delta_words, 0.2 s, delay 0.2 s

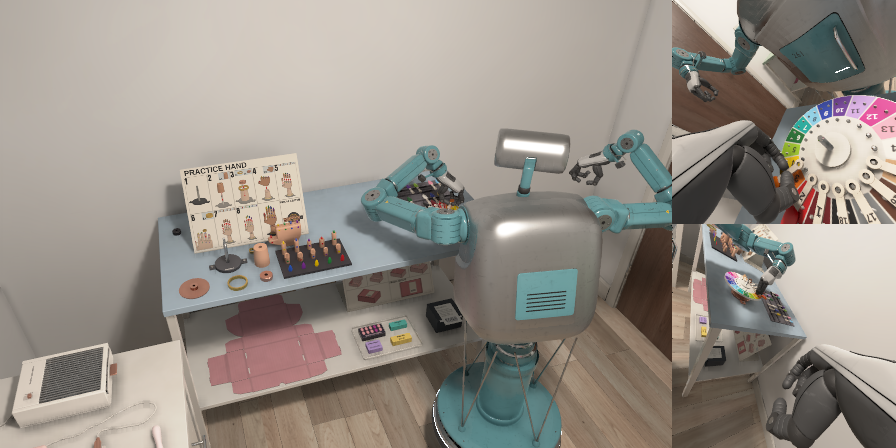R 875 1055 1704, 0 100 0, -81 0 59, 8, tips 17 31 106, 18 63 108, 6 43 74. L 411 1155 1728, 2 100 3, -94 1 33, 0, tips 17 -35 107, 19 -54 108, 6 -44 68. Base. Camera 1221, -1 58 81, 100 2 0

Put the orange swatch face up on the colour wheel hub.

R right 0 open 1t500500500i500500500m500500500 L left 7 down 3 away 1 ccw 1 open 1t500498498i500503499m500501501 B500500500
